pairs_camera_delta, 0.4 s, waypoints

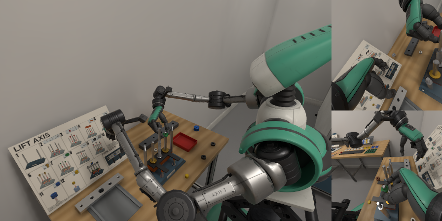R -5 109 875, 50 86 -8, -72 36 -60, 9, tips 16 30 124, 16 63 125, 7 45 63, -10 42 56, -22 41 51. L -191 142 798, -1 85 52, 31 50 -81, 66, tips 16 -6 124, 24 -87 125, 7 -88 125, -10 -40 66, -22 -40 59. Base. Camera 1498, 1 -86 -51

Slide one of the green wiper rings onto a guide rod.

R: position x=+0 y=+40 z=+24 rotation rx=-5.2 ry=+0.9 rz=-5.3 grip=-9 thumb thumb_x=+1 thumb_y=+12 thumb_z=-3 index index_x=+1 index_y=-11 index_z=-4 middle middle_x=+0 middle_y=+0 middle_z=+0 ring ring_x=+0 ring_y=+0 ring_z=+0 little little_x=+1 little_y=+0 little_z=+0 | L: position x=+0 y=+0 z=+0 rotation rx=-0.4 ry=-0.1 rz=-0.5 grip=-1 thumb thumb_x=+0 thumb_y=+0 thumb_z=+0 index index_x=+0 index_y=+0 index_z=+0 middle middle_x=+0 middle_y=+0 middle_z=+0 ring ring_x=+0 ring_y=+0 ring_z=+0 little little_x=+0 little_y=+0 little_z=-1 | base forward=+0 left=+0 turn_left=+0.0
